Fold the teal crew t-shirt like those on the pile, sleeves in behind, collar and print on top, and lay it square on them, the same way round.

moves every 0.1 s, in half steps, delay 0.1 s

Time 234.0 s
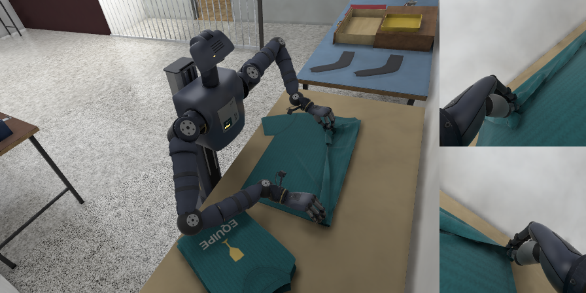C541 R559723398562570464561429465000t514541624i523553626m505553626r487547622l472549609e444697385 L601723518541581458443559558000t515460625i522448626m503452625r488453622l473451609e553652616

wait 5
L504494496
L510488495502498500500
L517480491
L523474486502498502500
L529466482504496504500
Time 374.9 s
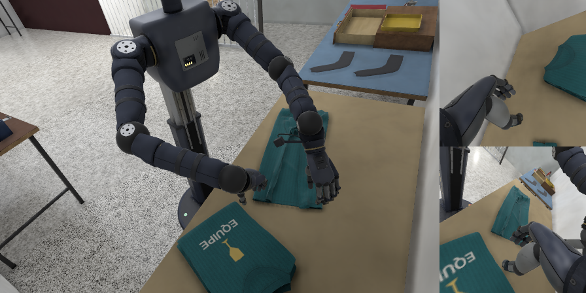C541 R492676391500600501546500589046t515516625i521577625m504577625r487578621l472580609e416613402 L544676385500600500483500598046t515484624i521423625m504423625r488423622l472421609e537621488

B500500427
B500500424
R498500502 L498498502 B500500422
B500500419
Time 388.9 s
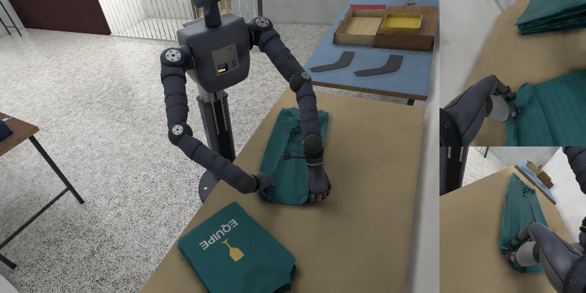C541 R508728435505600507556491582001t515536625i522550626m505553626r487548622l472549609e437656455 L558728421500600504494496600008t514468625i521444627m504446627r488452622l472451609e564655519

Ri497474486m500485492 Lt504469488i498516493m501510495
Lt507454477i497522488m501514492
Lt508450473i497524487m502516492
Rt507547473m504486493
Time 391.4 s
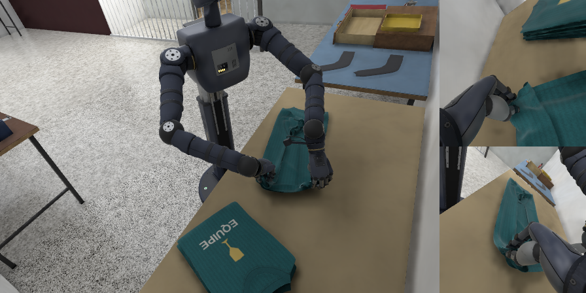C541 R510714441502600505557495582000t515537625i522551626m505553626r487547622l472549609e431650451 L560714426502600505494495600003t514466625i521447626m501447627r487452622l472451609e576651525

R500496504 L500496502
R502492506 L502492506
R503486508498500500500 L503486510498500500500e517490509
R505480512 L505482512
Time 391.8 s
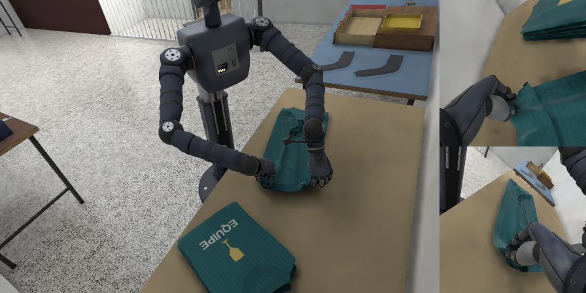C541 R510713441502600505557495582000t515537625i522551626m505553626r487547622l472549609e430649451 L560713427502600505494495600003t514466625i521447626m501447627r487452622l472451609e577650525

R505476516 L507476517
R506472521498500502500 L507472519498500502500
R508468525 L508466523
R510464531498502502500 L510464529498502500500
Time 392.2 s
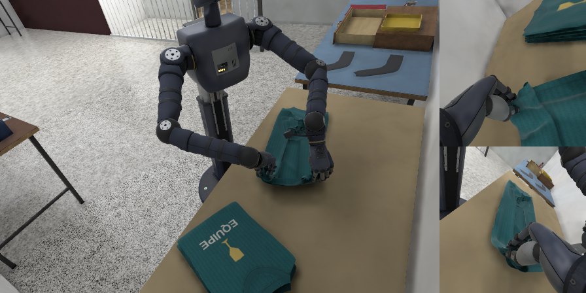C541 R511707445501600503557496582000t515537625i522551626m505553626r487547622l472549609e429648451 L561708431501600504494496600003t514466625i521447626m501447627r487452622l472451609e582648529

R511458535 L512460533498502500500
R513454537498500500500e495476492 L511456537498500502500
R515454541496500500500 L513452539496500502500
R515454545496500502500 L515452541496500502500
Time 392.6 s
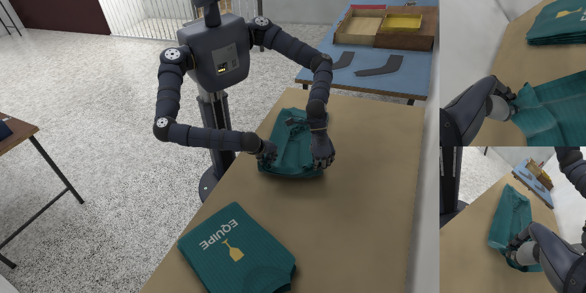C541 R514698453501600501557498582000t515537625i522551626m505553626r487547622l472549609e427644449 L563699438501600501495499600003t514466625i521447626m501447627r487452622l472451609e589646536

R514454547496500502500 L517454543496502502500
R515454545496500502500 L515456545496502502500m504516491
R514456547496502502500 L515456545496500502500e533478545
R516458549496502502500 L515458545498500502500e531476544
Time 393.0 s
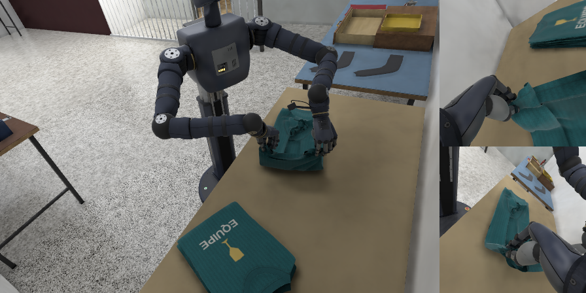C541 R517688462499600498558502582000t515537625i522551626m505553626r487547622l472549609e428640448 L567689447500600497496503600003t514466625i521447626m502448627r487451622l472451609e597643546

R516460549496500502500 L516462547498502502500
R516462549496500502500 L516462549496502504500
R518462552494500502500 L518462552494500504500
R518462556494500502500 L518460552494500502500
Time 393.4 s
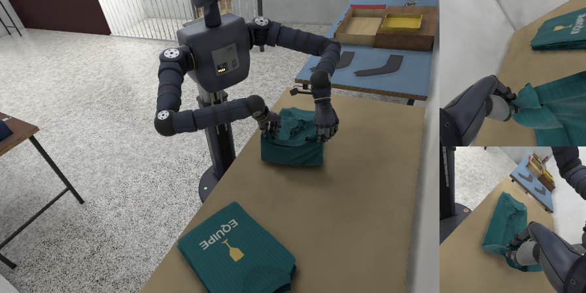C541 R521680473498600494558506581000t515537625i522551626m505553626r487547622l472549609e431636447 L570680457498600494496506600003t514466625i521447626m502447627r487451622l472451609e603639556

R518460558494502502500 L518460554494502502500
R518460558494502502500e536466497 L518460556494502502500
R520462558494500502500 L518464556494500504500
R522464558494500502500 L518464558494500504500
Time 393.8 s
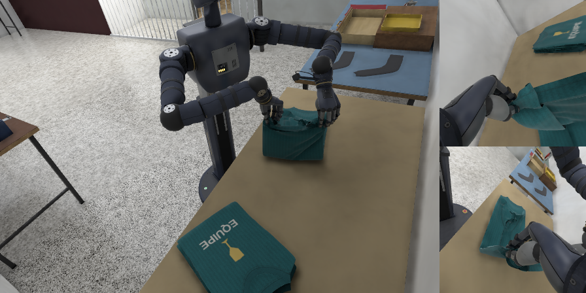C541 R525671485497599489559511580000t515537625i522551626m505553626r487547622l472549609e439630446 L574672469497599489497511599003t514465625i521447626m502447627r487452622l472451609e608635570

R520468560494502504500 L520468558494502502500
R520472560494502504500 L520472558494502502500
R520478560494500502500 L520478556494502504500
R518484558492500501500 L518484556494502504500
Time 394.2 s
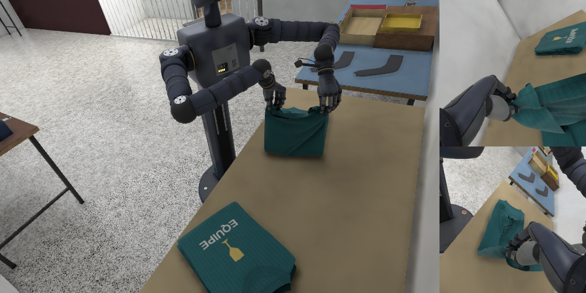C541 R529665498495599484559516579000t515537625i522551626m505553626r487547622l472549609e449624447 L578665481495599484497516599003t514465625i521447626m502447627r487451622l472451609e610631585

R518492556492500501500 L518490554494500502500
R518498554494500502500 L518498554494500502500
R518506554494502502500 L516508551494502504500
R516514553494502502500 L516516549494502504500
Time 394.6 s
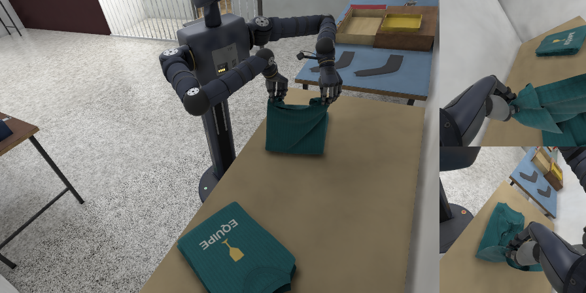C541 R533664509493598479559521578000t515537625i522551626m505553626r487547622l472549609e461620450 L582664492493598479498521598003t515465625i521447626m502447627r487452622l472451609e609627601

R516524553494500502500 L516524549494500502500
R518530552494500502500 L516530551494500502500
R516536547494500502500 L516536549494500502500
R515540545494500502500e546504530 L515540545494502504500
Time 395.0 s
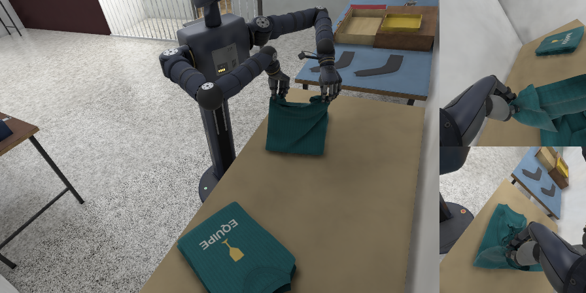C541 R537669520492596474559526577000t515537625i522551626m505553626r487547622l472549609e472620456 L586669503492596474498526597003t515465625i521447626m502447627r487452622l472451609e605621616

R513540541494502502500 L513542539494502502500
R511540537494502500500 L513540535494500502500
R510538531496500500500 L510538531496500502500
R508534527498500500500e522532522 L508536527498500502500
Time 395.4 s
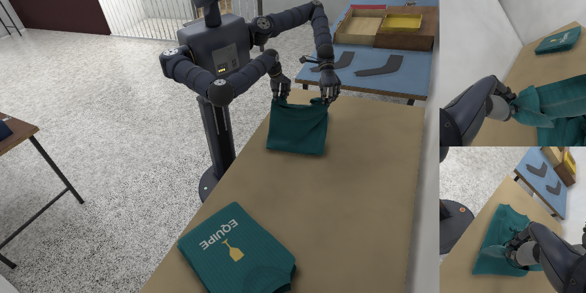C541 R540678529490595470559530575000t515537625i522551626m505553626r487547622l472549609e481621462 L589678511490595470498530595003t515465625i521447626m502447627r487452622l472451609e601617624

R506530523498500500500e518544521 L506532521498500500500
R507526519498500500500e514548521 L507526517498500500500
R505520512498500500500e509542517 L505520512498500500500
R503512510498500500500e507532515 L503514510
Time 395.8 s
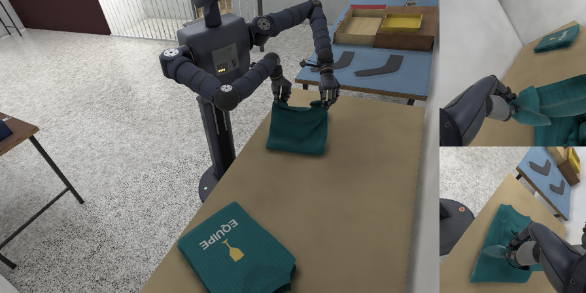C541 R542684533490594468559531574000t515537625i522551626m505553626r487547622l472549609e485630466 L590684516490594468498532595003t515465625i521447626m502447627r487452622l472451609e600615626

R500506506
hold
hold
hold
hold
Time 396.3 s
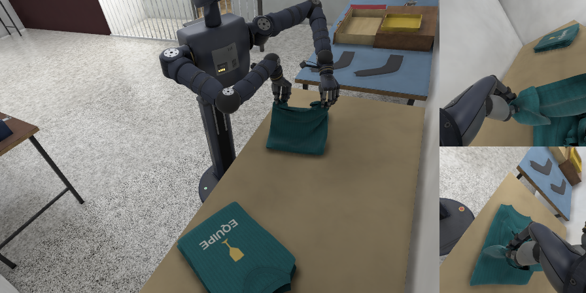C541 R542686534490594468559532574000t515537625i522551626m505553626r487547622l472549609e486634468 L591686517490594468498532595003t515465625i521447626m502447627r487452622l472451609e599614627

R500500500
L498500498 B500500501
B500500502
R498500498 B500500503
R498500498500502500500 L498500498498502500500 B500500504
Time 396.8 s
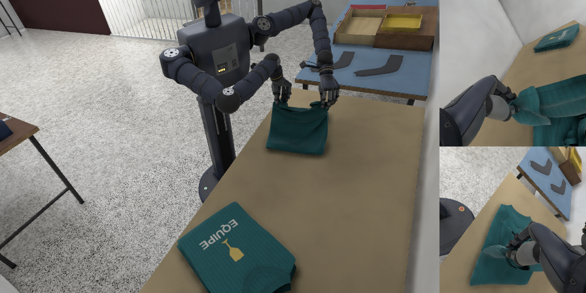C541 R542686534490594468559532574000t515537625i522551626m505553626r487547622l472549609e486634468 L591686516490594468498532595003t515465625i521447626m502447627r487452622l472451609e599615627

R498500498 L498500496 B500500506
R498500496 L498498494 B500500507
R496500494500502500500 L497498492500502500500 B500500508
R496500494 L495500490 B500500509
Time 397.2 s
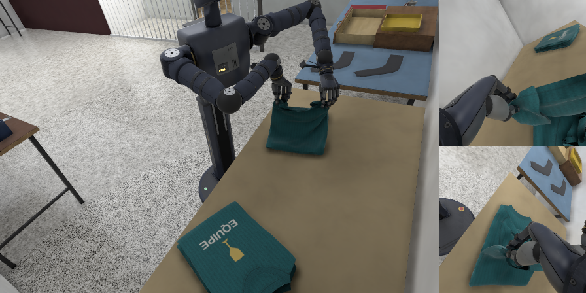C541 R542686535490594468558532575000t515537625i522551626m505553626r487547622l472549609e487634468 L591686518490594467498533594003t515465625i521447626m502447627r487452622l472451609e599615628

R497500492500504500500 L493500487500502500500 B500500510
R495498492 L493498485500504500500 B500500511
R495498492500504500500 L493498483500504500500 B500500512
R495500490500504500500 L493500481500504500500 B500500513
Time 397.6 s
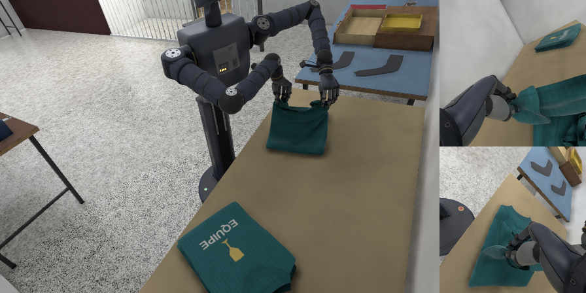C541 R542686535490594468558532575000t515537625i522551626m505553626r487547622l472549609e489634467 L591686518490594467497533595003t515465625i521447626m502447627r487452622l472451609e598617630

R493500487498506502500 L491500481500504500500 B500500514
R493500487498506502500 L490500479500504500500 B500500515
R493500487500506500500 L490500477500506500500 B500500516
R493500485500506500500 L490500475500506500500 B500500517
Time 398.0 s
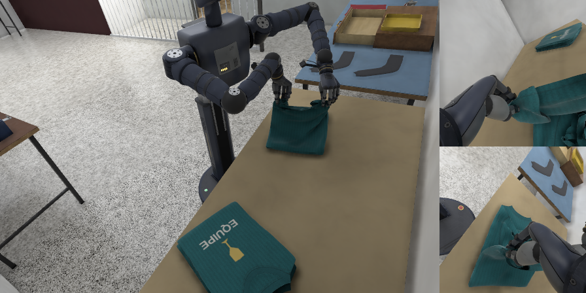C541 R543686536490594467557533575000t515538625i522551626m505553626r487547622l472549609e492634466 L592686519490594467496532595003t515465625i521447626m502447627r487452622l472451609e598620632

R493500483500506500500 L488498473500506500500 B500500518
R491500483500506500500 L488498473500506500500 B500500519
R491498483500506500500 L488500471500506500500 B500500519
R491498481500508500500 L486500469498508500500 B500500520
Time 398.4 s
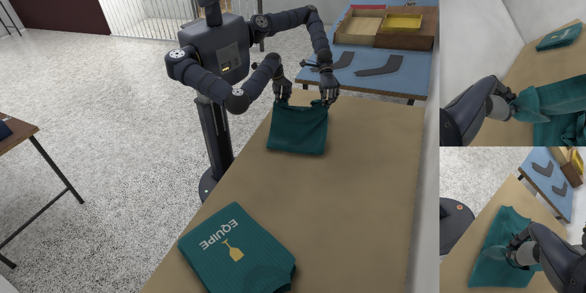C541 R543686536490594467557532576000t515538625i522551626m505553626r487547622l472549609e495634465 L592686520490594468495532595003t515465625i521447626m502447627r487452622l472451609e597624634

R489500481500508500500 L486500469500508500500 B500500521
R489500481500508500500 L486498467500508500500 B500500522
R490500479500508500500 L485498465500508500500e517512465 B500500522
R490500479500508500500 L485498465498508500500e515514467 B500500523
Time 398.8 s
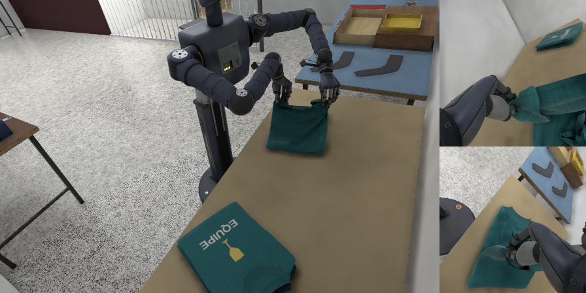C541 R543686537491594467557532576000t515538625i522551626m505553626r487547622l472549609e498634463 L592686521490594468495532595003t515465625i521447626m502447627r487452622l472451609e596629636

R490500477500508500500 L485500463500508500500e515518467 B500500523
R490500477500510500500 L483502463500508500500 B500500524
R488500477500510500500 L483498461500510500500 B500500524
R488500477500510500500 L483500463500510500500 B500500525
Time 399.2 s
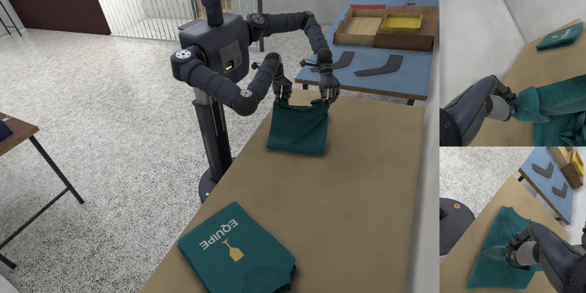C541 R543686537491594467556532576000t515538625i522551626m505553626r487547622l472549609e502634461 L592686521491594467495532594003t515465625i521447626m502447627r487452622l472451609e595632637

R488500477500510502500 L483500461500510500500 B500500525
R488498475500510502500 L483498459500508498500 B500500525
R490498475500510500500 L483498459498508500500 B500500525
R488500475498510500500 L481500458498510500500 B500500525
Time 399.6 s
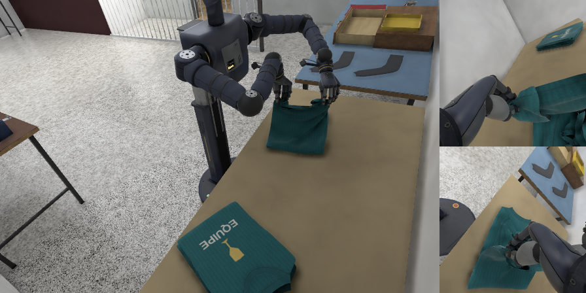C541 R543686537490594467556532576000t515538625i522551626m505553626r487547622l472549609e506634459 L593686521491594468494532595003t515465625i521447626m502447627r487452622l472451609e593636638

R488500475498510500500 L481500458500510500500 B500500525
R488500475500510500500 L481498458500510500500 B500500525
R488500475500510500500 L483500459500510500500 B500500525
R488500475500510500500 L483500457500510500500 B500500525
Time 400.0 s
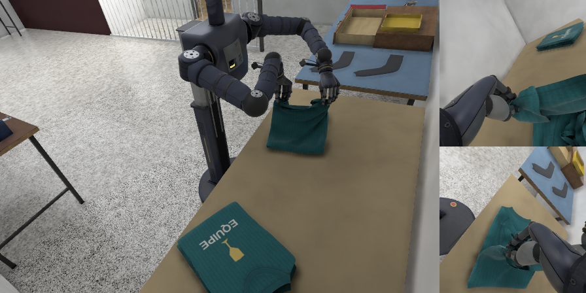C541 R543686537491594467556532576000t515538625i522551626m505553626r487547622l472549609e510634458 L592686521491594467494532594003t515465625i521447626m502447627r487452622l472451609e591640639

R488500475500510500500 L483500457500510500500 B500500525
R488500475500510500500 L481498458500510500500 B500500525
R488500475500510500500 L483498461500510500500 B500500524
R488500477500510500500 L483500461498510500500e513504461 B500500524
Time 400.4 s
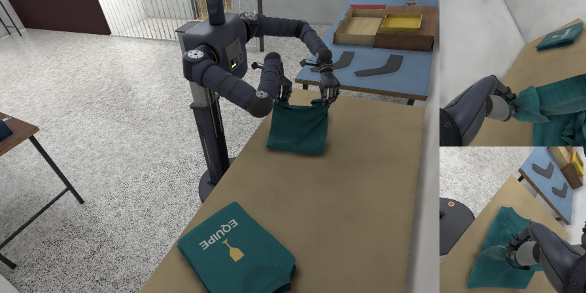C541 R543686537491594467556532576000t515538625i522551626m505553626r487547622l472549609e514634457 L593686521490594467495532595003t515465625i521447626m502447627r487452622l472451609e589643639

R488500477500508500500 L483500459498508500500 B500500523
R490500475500508502500 L483498459500508500500 B500500523
R488498477500510502500 L483498461500510500500 B500500522
R488500477500510500500 L483500463500510500500 B500500522
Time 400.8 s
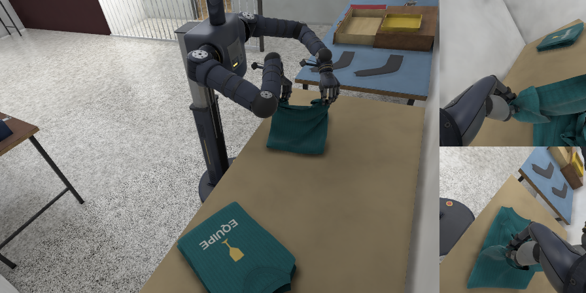C541 R543686537491594467556532576000t515538625i522551626m505553626r487547622l472549609e518635455 L593686521490594467494533594003t515465625i521447626m502447627r487452622l472451609e587644638

R490500479498508500500 L485500463500508498500 B500500522
R490500479498508500500 L485500465500508498500 B500500521
R490500479500510500500 L485500465500508500500 B500500520
R490500479500508500500e483492483 L485500465500508500500 B500500519
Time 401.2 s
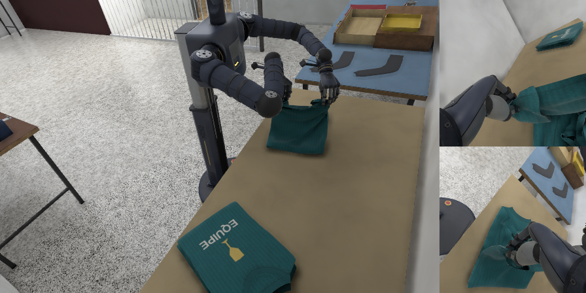C541 R543686537491594467556532576000t515538625i522551626m505553626r487547622l472549609e522634455 L592686521491594467495532595003t515465625i521447626m502447627r487452622l472451609e584646638

R490500479500508500500 L485498465500508500500 B500500518
R492500479500508500500 L486498467500508500500 B500500517
R491500481500508500500 L488500469498506500500 B500500517
R491498483500506500500 L488500471498506500500 B500500516
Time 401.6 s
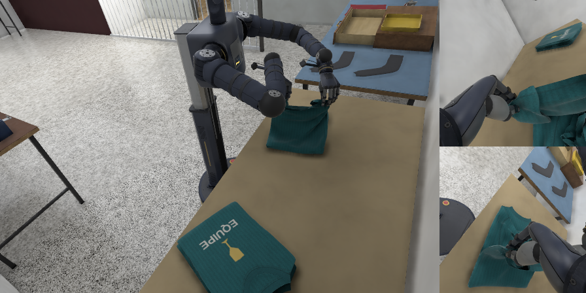C541 R543686536490594467557532576000t515538625i522551626m505553626r487547622l472549609e524634454 L592686520490594468496532595003t515465625i521447626m502447627r487452622l472451609e582647636

R491498485500506500500 L488500473500506500500 B500500515
R493500485500506500500 L488498475500506500500 B500500513
R493500483500506500500 L488498475500506500500 B500500512
R493500485500506500500 L490500477500506500500 B500500511
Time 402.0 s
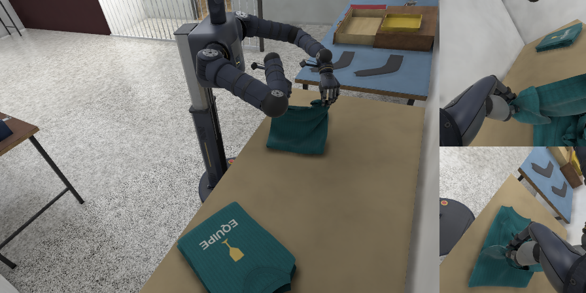C541 R543686536490594467557532576000t515538625i522551626m505553626r487547622l472549609e526634453 L592686519490594467496533594003t515465625i521447626m502447627r487452622l472451609e580648635

R493500487500506500500 L492500479500504500500 B500500511
R495500490 L491500481500504500500e505496482 B500500510
R495500492498504500500 L493500483500504500500 B500500508
R495498492500504500500 L493498483500504500500 B500500507
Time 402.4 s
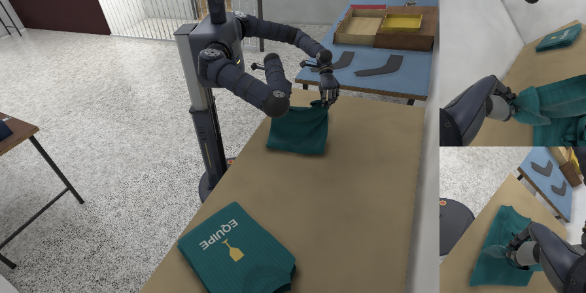C541 R542686535490594468558532575000t515538625i522551626m505553626r487547622l472549609e528634452 L591686519490594468496532595003t515465625i521447626m502447627r487452622l472451609e579648634

R495500492500504500500 L493498485500504500500 B500500506
R497500492 L495498488 B500500505
R496500494500502500500 L495500490500502500500
R498498496500502500500 L497500492 B500500502
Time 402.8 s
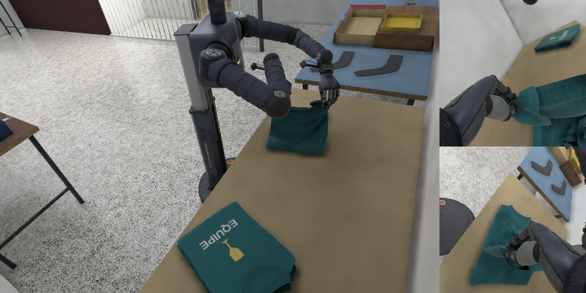C541 R542686535490594467558532575000t515538625i522551626m505553626r487547622l472549609e528634452 L591686518490594468497532595003t515465625i521447626m502447627r487452622l472451609e578648633

R498500496 L496500494
R498500498500502500500
R498500498 L498500496498502500500
hold
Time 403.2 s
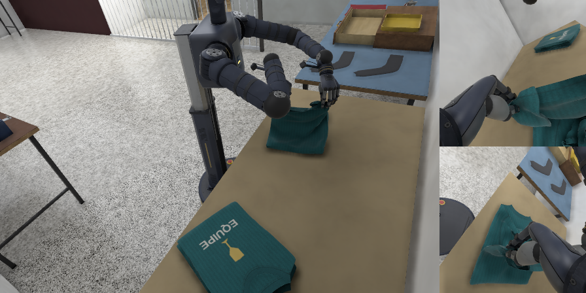C541 R542686534490594468559532574000t515538625i522551626m505553626r487547622l472549609e528634451 L591686517489594468498532595003t515465625i521447626m502447627r487452622l472451609e578648632

hold
hold
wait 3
R502502506498500500500 L502502506498500500500
R505504512 L505504512
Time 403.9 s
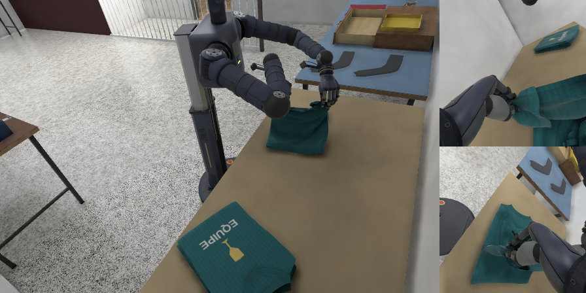C541 R542686534490594468559532574000t515538625i522551626m505553626r487547622l472549609e528633451 L590686516489594467498533594003t515465625i521447626m502447627r487452622l472451609e578649632

R508508521496502502500 L508508521496500502500
R512512529492502503500 L512512527494500502500
R515516539490500503500 L515518535490502503500
R519520546490502503500 L519520542490502503500
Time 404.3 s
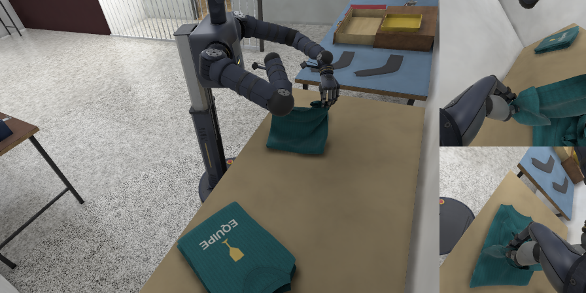C541 R543687538488593465559535572000t515538625i522551626m505553626r487547622l472549609e533635457 L592688520488593464498536593003t515465625i521447626m502447627r487452622l472451609e576651635

R520524548490502503500 L519526546490502503500
R520528548488502503500 L519528546488502503500
R518530548488502503500 L517530543488502503500
R518530548490500503500 L519530544490500503500
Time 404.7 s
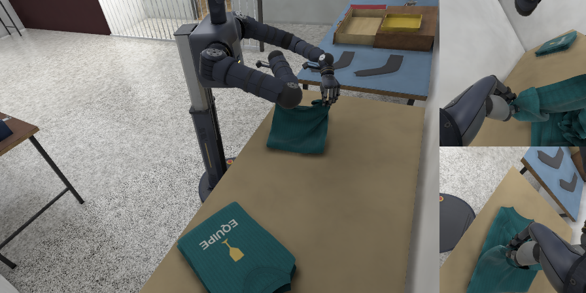C541 R548692548485589457559543568000t515538625i522551626m505553626r487547622l472549609e543638471 L596693529485589457499543590003t515465625i521447626m502447627r488452622l472451609e571658642

R519532546490500503500 L517530541490500503500
R517534541490500503500 L517532541490502503500
R515534541490500503500 L515534539490502503500e477524510
R515536539490502501500 L513536537490502505500e479522508
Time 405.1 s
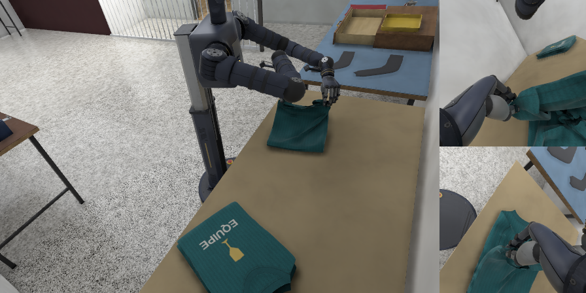C541 R551698556483585450558549565000t515538625i522551626m505553626r487547622l472549609e549641485 L599698537484585451498550587003t515465625i521447626m502447627r488453622l472451609e565665646

R513538539490502501500 L513538537490502503500e480522504
R513540537490500503500 L513540537490500503500
R515544537490500503500e496534556 L513540535490500503500
R513546535492500501500e484556551 L514542533490500503500
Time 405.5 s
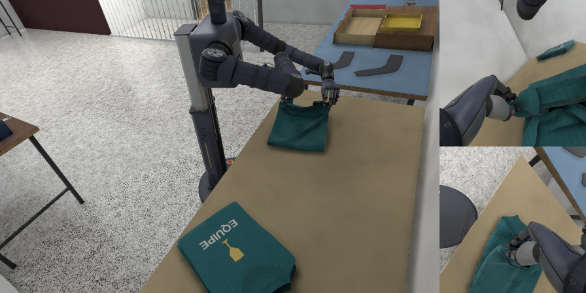C541 R555707565480580443557557559000t515538625i522551626m505553626r487547622l472549609e551645498 L603707546480580444498557582003t515464625i521447627m502447627r488453622l472451609e560670648

R512546533492500501500e478558548 L512542531492500503500
R510544529492500501500e478550547 L510542529492500501500
R508538527494500502500e479544541 L508536525494500502500
R506532521496500500500e479538533 L506530521496500502500
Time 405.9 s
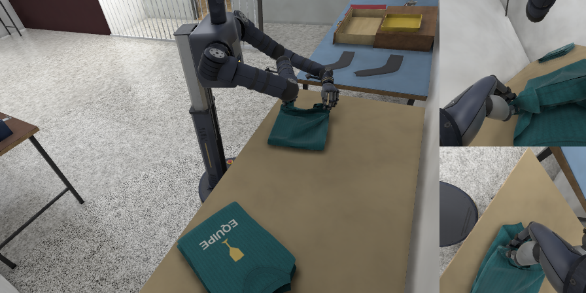C541 R558717572478575438556562555000t515538625i522551626m505553626r487547622l472549609e547656509 L605716553479575438497563578003t515464625i521446627m502446627r488453622l472451609e557674645

R505522514496500500500e482528523 L505520512496500502500
R501514508e487520515 L501514508
R500508504e492512505 L502508504
hold
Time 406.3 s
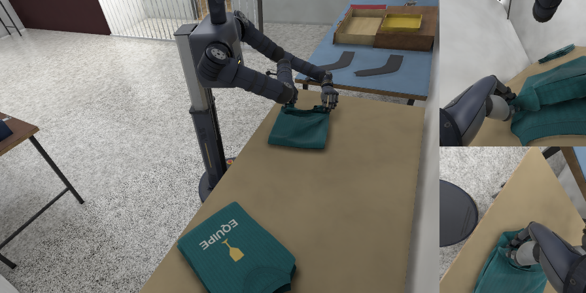C541 R559722575477573436556564553000t515538625i522551626m505553626r487547622l472549609e543663515 L606721556478573436496565576003t515464625i521446627m502446627r488453622l472451609e557676643

R500500500
hold
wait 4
Rt506544475i496475487l500501500 Lt506457476i497527487m503517491
Rt503529486i498487493m499494495r500507501l499506501 Lt504471487i498515493m503507494r499493501l499494501
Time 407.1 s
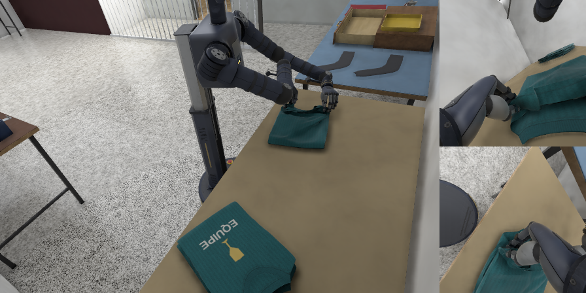C541 R559723576478573436556564553000t515538625i522551626m505553626r487547622l472549609e543663515 L606721556478573436496565576003t515464625i521446627m502446628r488453622l472451609e557676643

Rt501503497i499506499m499508499r500515501l498517501 Lt501496497i499497498m501494497r500486501l499483501
Rt500488499i499515500m499515499r500516500l500519500 Lt500510500i500488500m499488498r500482501l500482500
Rt500485500i499518500m500515499r501510499l501515499 Lt500513500i501483500m499488498r501488499
Rt500484500i500514499r501509499 Lt500513501i501486499m500489499r500491499l501493499
